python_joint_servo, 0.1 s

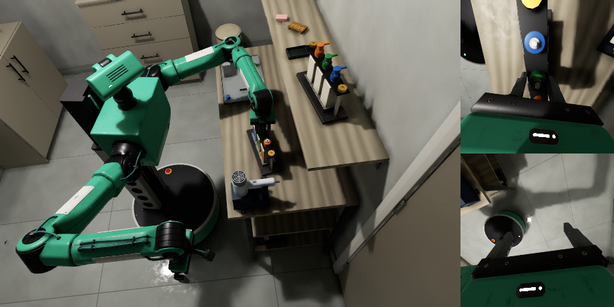R joints 18 116 -7 105 118 -95 10, 403 -565 331, 0 0 -100, 0 -100 0, 110. L joints 97 27 -92 95 -84 92 -16, 595 80 168, -1 1 -100, 99 11 -1, 43. Torso joints 527. Base. Camera 650 -773 1250, -15 55 -82, 99 11 -10
right.servo_j([0.317, 2.032, -0.130, 1.827, 2.051, -1.655, 0.172])
right.gripper.move(0.110)
left.servo_j([1.691, 0.470, -1.600, 1.651, -1.463, 1.599, -0.285])
left.gripper.move(0.043)
torso.move(0.527)
base.move(0.000, 0.000, 0.000)

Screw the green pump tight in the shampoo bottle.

left.servo_j([1.691, 0.468, -1.599, 1.647, -1.462, 1.600, -0.288])
left.gripper.move(0.038)
